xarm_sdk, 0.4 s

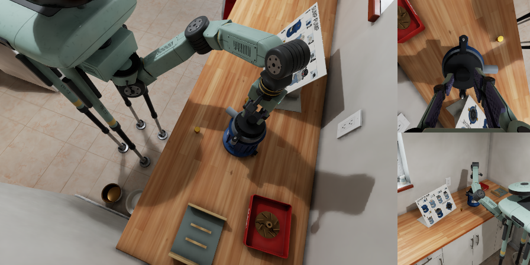R 755 20 241, 0 0 -100, -96 28 0, 42. Base. Camera 725 -351 798, -17 37 -91, 89 46 2
arm.set_servo_cartesian([755.3, 20.3, 240.9, -179.9, -0.2, -106.4])
arm.set_gripper_position(299)
base.move(0.0, 0.0, 0.0)

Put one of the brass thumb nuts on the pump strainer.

arm.set_servo_cartesian([704.4, 6.3, 246.3, -179.8, -0.1, -88.1])
arm.set_gripper_position(300)
base.move(0.1, -0.1, 0.0)
